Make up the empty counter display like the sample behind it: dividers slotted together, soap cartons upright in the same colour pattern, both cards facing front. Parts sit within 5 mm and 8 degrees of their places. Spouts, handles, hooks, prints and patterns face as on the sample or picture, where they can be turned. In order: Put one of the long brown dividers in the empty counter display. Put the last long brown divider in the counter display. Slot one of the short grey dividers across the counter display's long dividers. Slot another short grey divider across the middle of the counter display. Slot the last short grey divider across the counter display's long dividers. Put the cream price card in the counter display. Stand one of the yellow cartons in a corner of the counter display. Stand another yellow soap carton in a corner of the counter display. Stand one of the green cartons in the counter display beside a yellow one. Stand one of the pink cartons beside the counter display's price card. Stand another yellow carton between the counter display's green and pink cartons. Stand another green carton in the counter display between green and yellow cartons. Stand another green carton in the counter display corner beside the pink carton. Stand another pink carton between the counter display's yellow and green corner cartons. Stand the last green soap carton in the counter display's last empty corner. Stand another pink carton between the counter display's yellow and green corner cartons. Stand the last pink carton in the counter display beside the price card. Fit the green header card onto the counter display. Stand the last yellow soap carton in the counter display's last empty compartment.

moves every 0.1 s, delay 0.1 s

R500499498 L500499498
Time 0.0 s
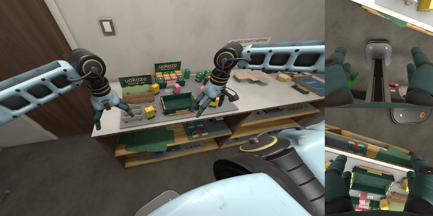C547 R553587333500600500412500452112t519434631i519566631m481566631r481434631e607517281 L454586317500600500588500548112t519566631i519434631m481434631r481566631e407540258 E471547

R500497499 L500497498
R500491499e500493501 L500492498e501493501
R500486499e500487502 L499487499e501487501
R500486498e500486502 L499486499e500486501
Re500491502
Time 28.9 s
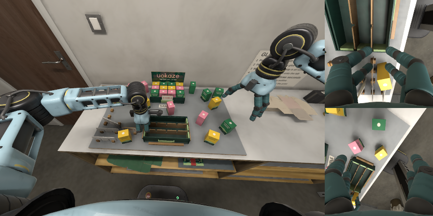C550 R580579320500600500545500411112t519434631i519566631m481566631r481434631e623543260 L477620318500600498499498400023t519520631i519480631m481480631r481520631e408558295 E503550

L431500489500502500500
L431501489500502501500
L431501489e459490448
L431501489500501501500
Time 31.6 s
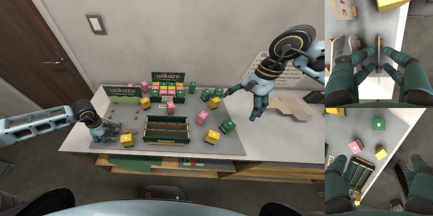C550 R580579320500600500545500411112t519434631i519566631m481566631r481434631e623543260 L429635312499600500495500400012t519514631i519486631m481486631r481515631e379556259 E503550

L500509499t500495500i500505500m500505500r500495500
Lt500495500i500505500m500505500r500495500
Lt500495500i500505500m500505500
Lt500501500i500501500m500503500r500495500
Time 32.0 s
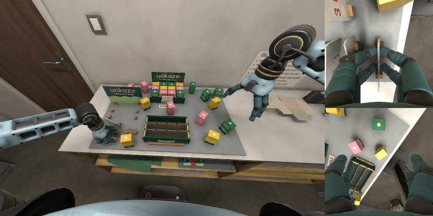C550 R580579320500600500545500411112t519434631i519566631m481566631r481434631e623543260 L429639312499600500495500400001t519508631i519491631m481491631r481510631e379557260 E503550

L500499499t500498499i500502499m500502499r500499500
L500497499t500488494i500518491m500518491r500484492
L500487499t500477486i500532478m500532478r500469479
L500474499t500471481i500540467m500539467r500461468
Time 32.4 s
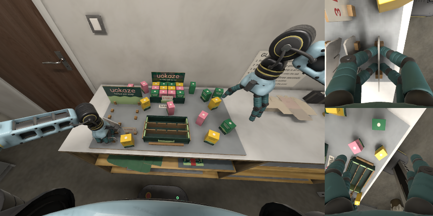C550 R580579320500600500545500411112t519434631i519566631m481566631r481434631e623543260 L429639312499600500495500400000t519507631i519492631m481493631r481508631e379557260 E503550

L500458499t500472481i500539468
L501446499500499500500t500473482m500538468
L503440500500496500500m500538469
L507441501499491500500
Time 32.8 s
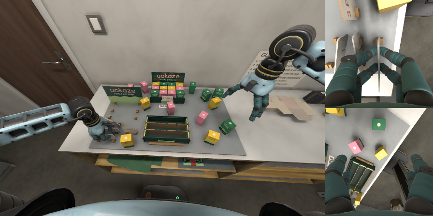C550 R580579320500600500545500411112t519434631i519566631m481566631r481434631e623543260 L429628312500600501495501400000t519506630i519494631m481494630r481506630e378555257 E503550

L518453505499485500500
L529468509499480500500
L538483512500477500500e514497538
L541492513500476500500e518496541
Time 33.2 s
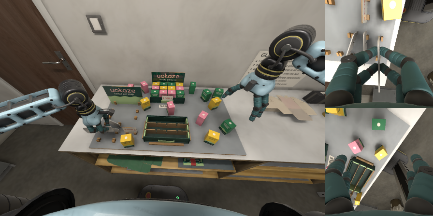C550 R580579321500600500545500411112t519434631i519566631m481566631r481434631e623543260 L434611314499600500508500400000t519506630i519494631m481494631r481506630e379552260 E503550

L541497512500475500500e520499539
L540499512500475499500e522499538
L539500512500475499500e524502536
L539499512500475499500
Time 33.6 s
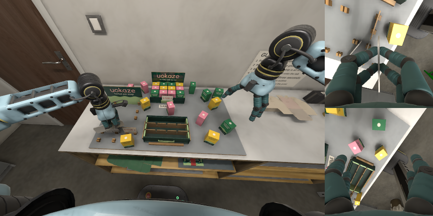C550 R580579320500600500545500411112t519434631i519566631m481566631r481434631e623543260 L447610318499600500535500406000t519506630i519494631m481494631r481506630e385552273 E503550

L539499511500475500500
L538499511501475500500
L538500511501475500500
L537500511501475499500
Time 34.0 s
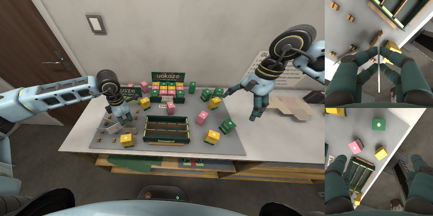C550 R580579320500600500545500411112t519434631i519566631m481566631r481434631e623543260 L459609322499600499560500420000t519506630i519494631m481494631r481506630e394552284 E503550

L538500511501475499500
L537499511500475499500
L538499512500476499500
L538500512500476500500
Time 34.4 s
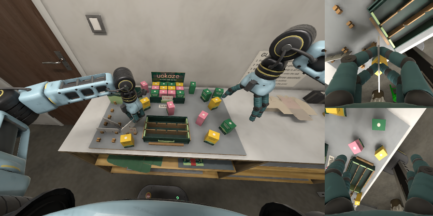C550 R580579320500600500545500411112t519434631i519566631m481566631r481434631e623543260 L472610326500600499580500440000t519506630i519494631m481494631r481506630e403553292 E503550

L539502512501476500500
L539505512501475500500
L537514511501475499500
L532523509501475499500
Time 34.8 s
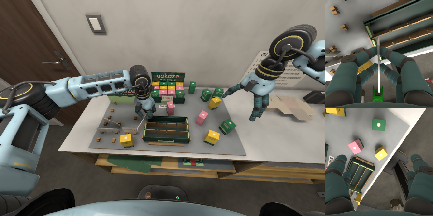C550 R580579320500600500545500411112t519434631i519566631m481566631r481434631e623543259 L484610330499600499593500464000t519506630i519494631m481494631r481506630e415554299 E503550

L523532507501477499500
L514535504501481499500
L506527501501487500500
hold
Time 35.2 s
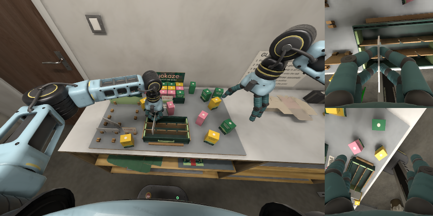C550 R580579320500600500545500411112t519434631i519566631m481566631r481434631e623543259 L493619333500600499599500489000t519506630i519494631m481494631r481506630e423558302 E503550

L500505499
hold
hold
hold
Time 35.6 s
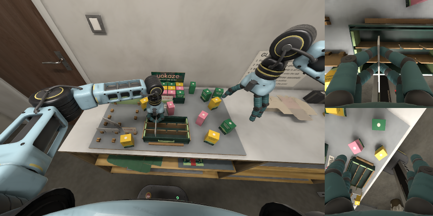C550 R580579320500600500545500411112t519434631i519566631m481566631r481434631e623543259 L494623333500600500600500495000t519506630i519494631m481494631r481506630e424560302 E503550

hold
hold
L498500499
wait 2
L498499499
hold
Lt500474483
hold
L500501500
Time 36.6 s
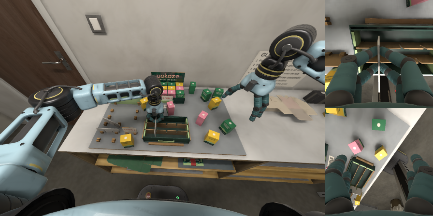C550 R580579320500600500545500411112t519434631i519566631m481566631r481434631e623543259 L494623333500600500600500495000t519506630i519494631m481494631r481506630e424560302 E503550

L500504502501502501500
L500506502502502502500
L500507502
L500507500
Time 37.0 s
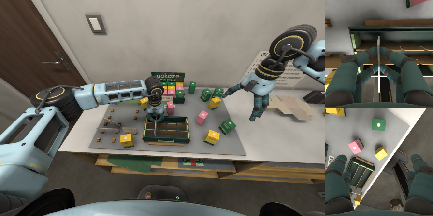C550 R580579320500600500545500411112t519434631i519566631m481566631r481434631e623543259 L494624334498600501600502494000t519506630i519494631m481494631r481506630e425560302 E503550

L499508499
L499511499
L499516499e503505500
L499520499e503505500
